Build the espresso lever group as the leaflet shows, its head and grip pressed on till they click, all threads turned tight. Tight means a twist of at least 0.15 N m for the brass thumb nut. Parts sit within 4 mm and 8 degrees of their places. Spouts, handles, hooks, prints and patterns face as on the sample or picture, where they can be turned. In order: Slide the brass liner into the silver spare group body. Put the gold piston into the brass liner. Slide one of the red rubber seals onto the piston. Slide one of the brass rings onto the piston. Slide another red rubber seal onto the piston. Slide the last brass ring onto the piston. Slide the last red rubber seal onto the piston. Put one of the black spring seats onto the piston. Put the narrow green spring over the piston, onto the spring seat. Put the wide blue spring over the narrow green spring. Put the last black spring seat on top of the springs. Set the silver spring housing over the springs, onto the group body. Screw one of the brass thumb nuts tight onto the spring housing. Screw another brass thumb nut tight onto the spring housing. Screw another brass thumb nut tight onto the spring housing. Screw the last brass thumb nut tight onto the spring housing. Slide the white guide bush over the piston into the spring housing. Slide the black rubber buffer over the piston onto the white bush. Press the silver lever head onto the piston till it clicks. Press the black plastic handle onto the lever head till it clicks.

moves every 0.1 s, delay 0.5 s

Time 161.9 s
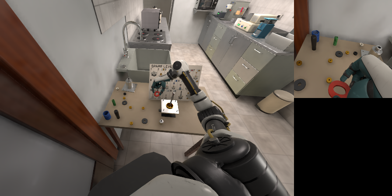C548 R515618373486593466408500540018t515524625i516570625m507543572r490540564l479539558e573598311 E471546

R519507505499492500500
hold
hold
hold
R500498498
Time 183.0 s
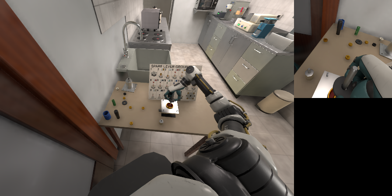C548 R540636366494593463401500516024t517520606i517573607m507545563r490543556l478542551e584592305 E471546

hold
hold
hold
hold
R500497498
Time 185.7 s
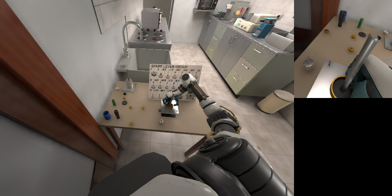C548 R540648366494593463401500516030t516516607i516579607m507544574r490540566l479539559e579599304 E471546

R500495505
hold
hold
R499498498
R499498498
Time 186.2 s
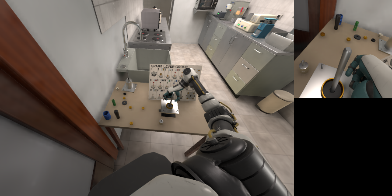C548 R541640372494593463401500516031t516515607i516579607m507544574r490540566l479539560e575596310 E471546

hold
Rt501499504i499503506
Rt503492512i498511514
Rt500483516i499521516
Rt497477511i500522509
Rt499482504i501513502
Rt500489500i501505499
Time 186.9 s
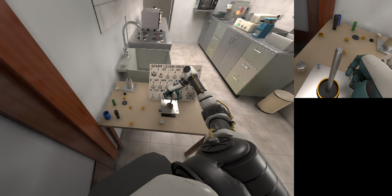C548 R541639374494593463401500516031t516515607i516579607m507544574r490540566l479539560e574596311 E471546

Rt500495500
hold
hold
hold
R488493506500503500500t500512501i500493501
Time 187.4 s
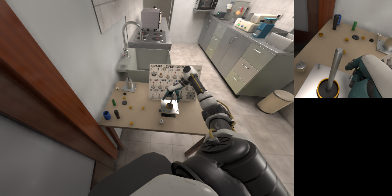C548 R541639374494593463401500516067t515492624i515605624m507544574r490540566l479539560e574596311 E471546

R476489514500507500500t500518502i500488501
R462487519500509500500t500517501i500488500
R453488520500510501500t500514500
R446490515501510501500t500512500i500492499
R444494509501509500500t500512500i500487500
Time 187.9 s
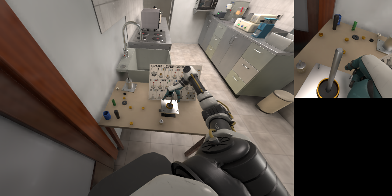C548 R541639374494593463401500516071t515488623i515604624m507544574r490540566l479539560e574596311 E471546

R443498503501508500500t500511500i500487500
R443501500501507501500t500503500
R443503498501506501500t500502500l500500499
R443503497500506500500i500496500l501500500
R443503497500507500500t500503500l501500500
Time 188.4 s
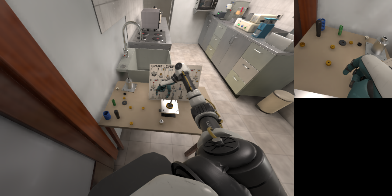C548 R522635382488593464405499530040t515511624i515588625m507544574r490540566l479539560e561600316 E471546

R442503497501507500500i500496500
R442503497501507501500i500499500
R443503497501506501500t500504500i500496500
R443503497501506500500t499500500i499500500
R442503497501506500500t500499500i500501500
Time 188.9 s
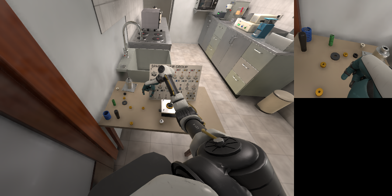C548 R494636383483593467409498541025t515519624i515575625m507544574r490540566l479539559e543608316 E471546

R442503497500507500500
R443502497501507501500
R444502497501507501500
R446503497501506500500
R454502498501505500500
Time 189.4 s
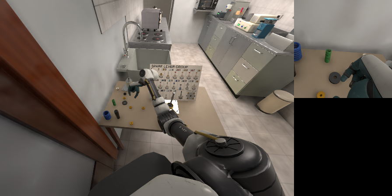C548 R465638383479593469414497552019t515523624i515570625m507544574r490540566l479539559e520611313 E471546

R467501498501504500500
R483500498
R494498498
hold
hold
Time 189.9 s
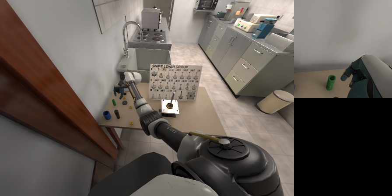C548 R437640382475593472421497561022t515521624i515572625m507544574r490540566l479539559e499607309 E471546

hold
R500507499
R500515499
R501520498
R500518498
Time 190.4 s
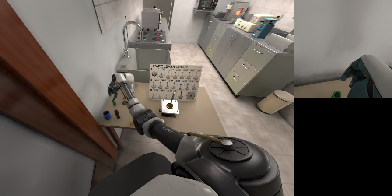C548 R429641382474593473423496564022t515521624i515572625m507544574r490540566l479539559e493604309 E471546

R500516498
R500513499
R500507499
R500502499
hold
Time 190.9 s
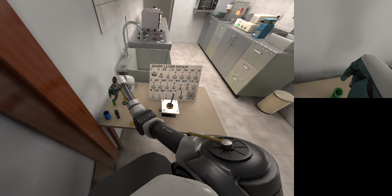C548 R429646382474593473423496563022t515521624i515572625m507544574r490540566l479539559e494604308 E471546

hold
hold
Rt500505500i500496500
hold
Rt500505500i500496500
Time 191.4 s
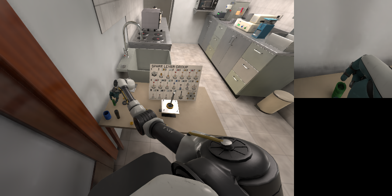C548 R429652382474593473423496563022t515521624i515572625m507544574r490540566l479539559e494604309 E471546

Rt500504500i500496500
Rt500504500i500496500
Rt500504500i500496500
Rt500504500i500496500
Rt500504500i500496500
Rt500501500i500499500
Rt500505498i501495498m500500499r500500499l500500499
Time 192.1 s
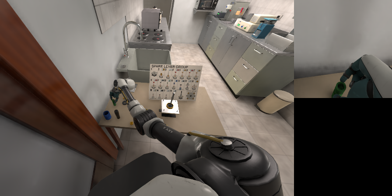C548 R429652382474593473423496563014t515527624i515568625m507544574r490540566l479539559e494604309 E471546

Rt500507498i501493498m500500497r500500497l500500497
Rt500508498i501492498
R500493498m500500497r500500497l500500497
R502483498m500500497r500500497l500500498
R511475496500499500500m500500497l501501498
R526472493500497500500m500500497r500500497l501501498
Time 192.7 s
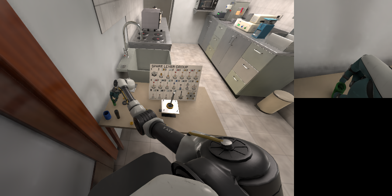C548 R429652382474593473423496563009t516530625i516564625m507544574r490540566l479539559e494604309 E471546

R539472489500495500500
R546471488500494500500t501507498m500500497r500501498l500501498
R547471487499493500500
R548471488499493500500
R547471488499493500500m500501499r499501499l500501499
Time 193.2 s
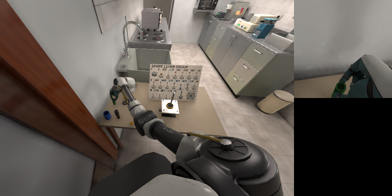C548 R430647382474593474423496563008t515531624i516563625m507544569r490540561l479539555e495605308 E471546

R548471488500493500500
R548471487500494500500
R548471487499494500500
R548471487499494500500
R548470488499493500500
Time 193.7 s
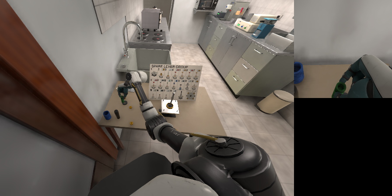C548 R452634377476593471417496556008t515531624i516563625m507544565r490541559l479541553e509614307 E471546

R548471488499493500500
R548471488499494500500
R548471487500494500500
R547470487500494500500
R548471488499494500500
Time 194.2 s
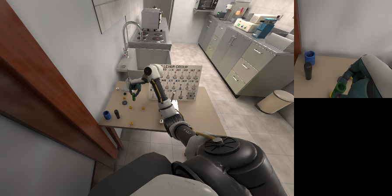C548 R475620371479593469412496547008t515531624i516563625m507545564r490542558l479542552e533614310 E471546

R548472491499494500500
R549476494500493500500
R551479498500492500500
R552484504500492500500
R551491510499492500500
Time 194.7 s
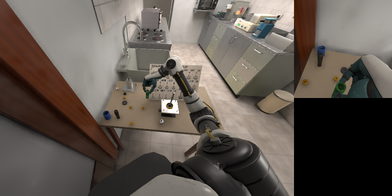C548 R499607365483593468407496537008t515531624i516563625m507545564r490542558l479542552e565601313 E471546

R545496512499492500500
R535498510500493500500
R522498506500495500500
R510498502t502507498
hold
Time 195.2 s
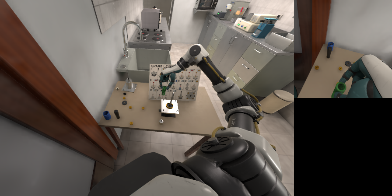C548 R524597363488593466403497526008t515531624i516563625m507545564r490542558l479542552e589577309 E471546

hold
hold
R500501499
R501505499501500501500
R501512499
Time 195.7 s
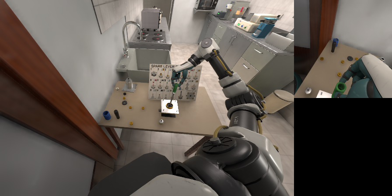C548 R540596367490593464401496516008t515531624i516563625m507545564r490542558l479542552e589575310 E471546

R501519499
R499530499
R499540499
R499546498
R500547498
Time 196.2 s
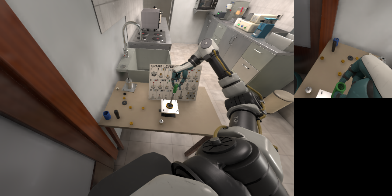C548 R540597368490593464401496516008t516531624i516563625m507545564r490542558l479542552e589575310 E471546

R500544499
R500541499
R499531499
R500521498
R500509499
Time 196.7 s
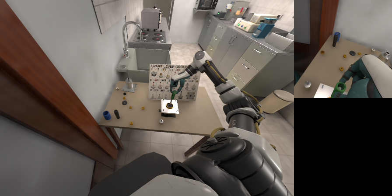C548 R540614368490593464401495516008t516531624i516563625m507545564r490542558l479542552e589580307 E471546

R500502499
hold
hold
Rt500505499i501494499
Rt500502500i500498500
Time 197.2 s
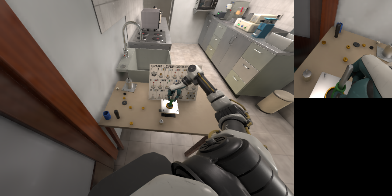C548 R540633368490593464401495516008t516531624i516564625m507545564r490542558l479542552e585590306 E471546

Rt500499500i500501500
R499498498t500497500i500503500
Rt500495500i500505500
Rt500483500i500517499m500499504r500500502l500500502
Rt499482500i499517499m499500506l500500503
Rm499500506r500499506l501498505
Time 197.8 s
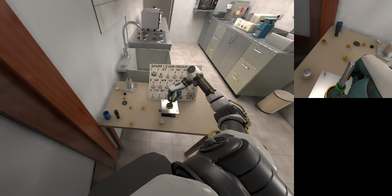C548 R541634368490593465401495516008t516531624i516564626m507545564r490542558l479542552e584591306 E471546

Rt499493500i500504500m500500505l500499503
Rm500499504r500499504
Rr500500502l500500502
Rr500500502
R500496500m500500501
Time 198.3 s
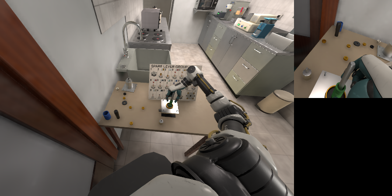C548 R540634368490593465401495516030t516517624i515579625m507544568r490542559l478542553e584591306 E471546

R501485506
R499476513500501500500l500499501
R490479525
R477489535500502500500
R461499535500502500500l501500501
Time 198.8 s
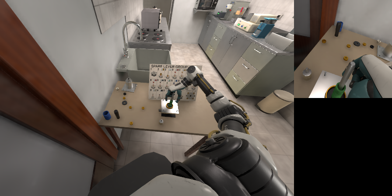C548 R540634368490593465401495516039t515510624i515584625m506543574r490541565l478540558e584591305 E471546

R450505528500503499500
R445508515500504499500
R443508504500506499500
R444507494501506499500
R445507489501506499500
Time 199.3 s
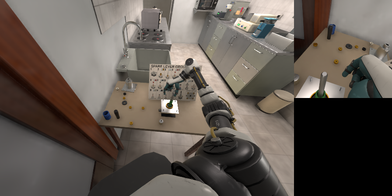C548 R535627379489593465402495518039t515510624i515584625m506543574r490541566l478539559e573593314 E471546

R454505489500505500500
R466503491500504500500
R482501495500503500500
R493500497
hold
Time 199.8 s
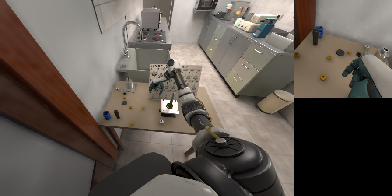C548 R509631384487593465404496526039t515510624i515584625m506543574r490541566l479539560e552600320 E471546

hold
B499500501
B495499510
B487498526
B478497543
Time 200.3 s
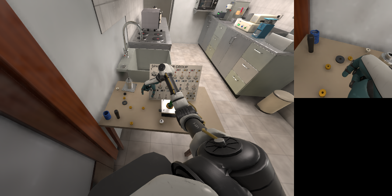C548 R497633381485593466405497531039t515510624i515584625m506543574r490541566l479539560e545606317 E471546

B471496556
B467496562
B468496561
B472496554
B478496543
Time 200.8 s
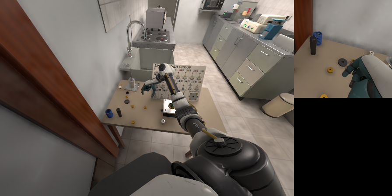C548 R497633381485593465405497531039t515510624i515584625m506543574r490541566l479539560e546606316 E471546

B487498526
hold
hold
hold
hold
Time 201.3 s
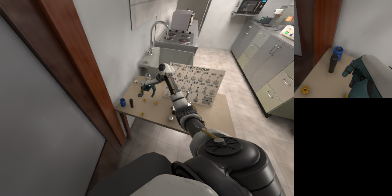C548 R497633382485593466405496531039t515510624i515584625m506543574r490541566l479539560e545606318 E471546

hold
hold
hold
hold
hold
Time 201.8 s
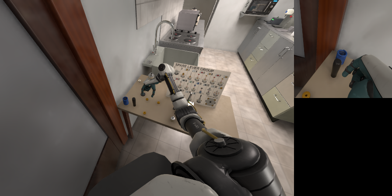C548 R497633381485593466405497531039t515510624i515584625m506543574r490541566l479539560e545606317 E471546

R488496500500501500500
R475494501500502500500
R461491503500503500500
R454490504500504499500
R450490505500505499500
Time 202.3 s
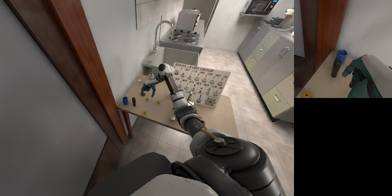C548 R497633381485593466405497531039t515510624i515584625m506543574r490541566l479539560e545606317 E471546

R449493505500505499500
R450498505500505500500
R451505505501504500500
R457516504501504500500
R463524503501503500500
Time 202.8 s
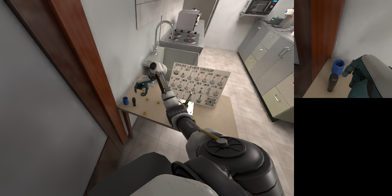C548 R481630383484593466407497536039t515510624i515584625m506543574r490541566l479539560e533606318 E471546

R473525501500503500500
R482518501
R491510500
hold
hold
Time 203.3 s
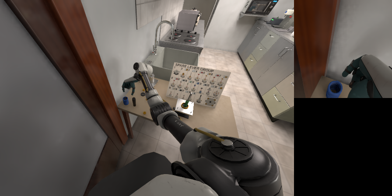C548 R458634387482593467410498543039t515510624i515584625m506543574r490541566l479539560e513602319 E471546

hold
hold
R501506498
R502514497
R502519497500501499500
R501518498
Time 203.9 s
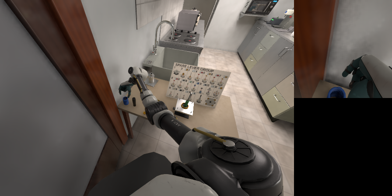C548 R452641387481593467410498544039t515510624i515584625m506543574r490541566l479539560e507600319 E471546

R500516498
R499514499
R499508499
hold
R500498498
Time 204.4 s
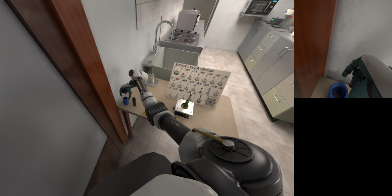C548 R452647387482593467411498545039t515510624i515584625m506543574r490541566l479539560e507601318 E471546

hold
hold
Rt500504500i500495500
hold
Rt500504500i500495500
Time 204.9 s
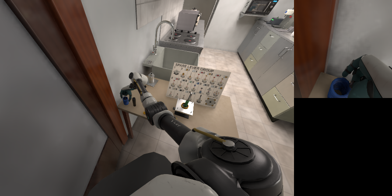C548 R452652387482593467411498545039t515510624i515584625m506543574r490541566l479539560e507601318 E471546

Rt500504500i500495500
Ri500495500
Rt500504500i500495500
Rt500504500i500501500
Rt500504500i500502500
Rt500501500i500498500
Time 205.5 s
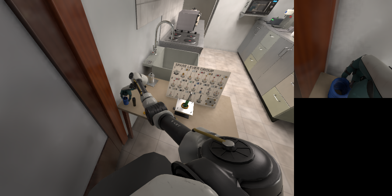C548 R452652387482593467411498545033t515513624i515579625m506543574r490541566l479539560e507601318 E471546

Rt500505499i500492499m500500498r500500499l500500499
Rt501507499i501489499m500500497r500500497l500500497
Rt501508499m500500497l501500497
R500493499501499500500t501509499i501491499m500500497r500500497
R501483499m500500497r500500497l501501498
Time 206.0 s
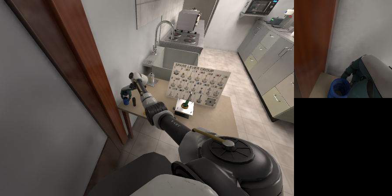C548 R452652387482593467411498545027t515518625i515576625m506543574r490541566l479539560e507601318 E471546

R504470503502495501500m500500497l500500498
R508461509505490502500m500500497r500500497l500500498
R514455514507485502500m500500497l500500498
R520452515508483502500m500500497r500501497l500501498
R528454510507485501500
